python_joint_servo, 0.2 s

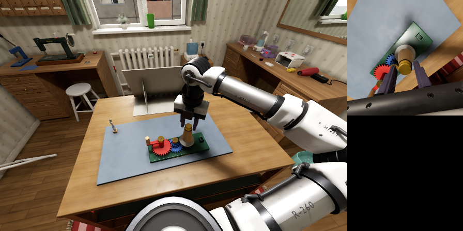R joints 76 103 -71 126 -68 97 75, 595 -60 154, 0 1 -100, -36 -93 -1, 37. Torso joints 587. Base. Head 0 44. Camera 252 0 542, 72 0 -70, 0 -100 0
arm.servo_j([1.322, 1.797, -1.237, 2.199, -1.190, 1.690, 1.307])
arm.gripper.move(0.037)
torso.move(0.587)
base.move(0.000, 0.000, 0.000)
head.move(-0.001, 0.771)

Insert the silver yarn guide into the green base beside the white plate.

arm.servo_j([1.316, 1.813, -1.213, 2.184, -1.164, 1.703, 1.308])
